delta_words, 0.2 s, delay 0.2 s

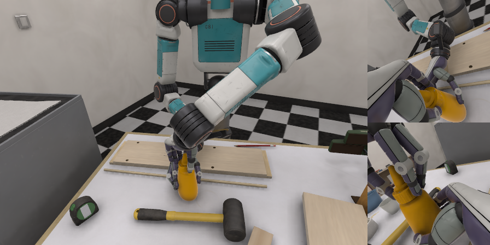R -17 496 475, 21 42 -88, -97 0 -23, 55, tips 15 12 122, 20 82 124, 4 82 123, -12 84 120, -28 80 106. L -14 418 477, -1 100 0, 30 0 -95, 35, tips 15 -20 122, 21 -69 123, 4 -70 122, -13 -63 120, -28 -66 108. Camera 555, -3 50 86, 100 5 0

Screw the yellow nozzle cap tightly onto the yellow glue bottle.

R right 1 near 1 tipaway 0 close 15t498524495i499492500m500490499r500496500 L right 3 down 2 near 5 cw 50 close 15t500476493i499517496m500508497l500500500
